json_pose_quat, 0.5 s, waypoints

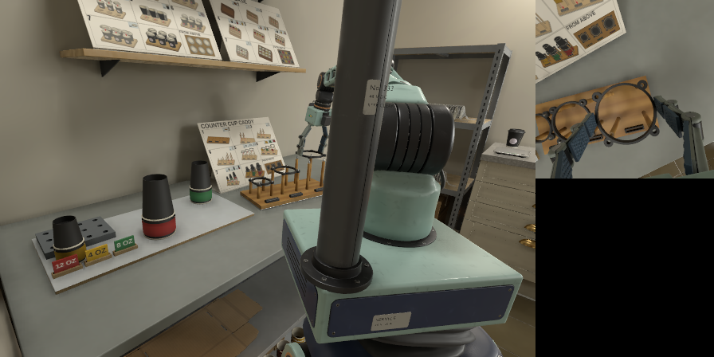R 762 -96 170, 19 9 -98, 41 -91 0, 103. Camera -369 276 445, 93 -16 -33, -16 -99 4
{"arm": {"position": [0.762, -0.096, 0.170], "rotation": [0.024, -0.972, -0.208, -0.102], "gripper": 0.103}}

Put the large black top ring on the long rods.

{"arm": {"position": [0.761, -0.095, 0.148], "rotation": [0.022, -0.973, -0.209, -0.098], "gripper": 0.091}}
